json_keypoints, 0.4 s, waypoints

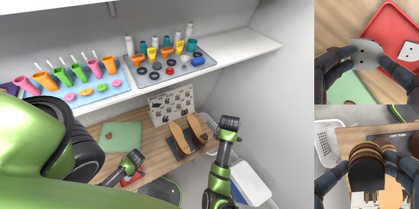R 510 -241 1101, 0 0 -100, -74 68 0, 46, tips 0 -32 145, 12 31 146, -12 32 146. L 168 216 921, 24 10 -97, -96 17 -22, 35, tips 0 26 145, 12 -26 147, -12 -26 147. Base. Head 22 54. Camera 100 28 1828, 54 22 -81, 37 -93 0
{"right": {"points": [510.1, -240.9, 1221.1, 534.3, -263.6, 1101.1, 485.4, -218.8, 1101.1], "thumb": [0.0, -31.6, 144.9], "index": [11.5, 31.5, 146.3], "middle": [-11.5, 32.0, 146.1]}, "left": {"points": [140.2, 204.1, 1036.7, 142.1, 220.9, 914.8, 194.9, 211.5, 926.6], "thumb": [0.0, 26.2, 145.2], "index": [11.5, -26.0, 146.8], "middle": [-11.5, -25.7, 147.0]}, "base": [0.0, 0.0, 0.000], "head": [0.380, 0.948]}

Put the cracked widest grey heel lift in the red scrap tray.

{"right": {"points": [509.1, -241.1, 1221.8, 527.9, -258.8, 1101.8, 490.0, -224.1, 1101.7], "thumb": [0.0, -15.8, 140.9], "index": [11.5, 19.2, 143.9], "middle": [-11.5, 18.1, 143.2]}, "left": {"points": [110.8, 234.7, 975.2, 121.7, 253.9, 855.5, 159.6, 243.0, 864.1], "thumb": [0.0, 7.9, 138.9], "index": [11.5, -11.3, 142.0], "middle": [-11.5, -11.0, 141.9]}, "base": [0.0, -0.3, 0.000], "head": [0.377, 0.948]}
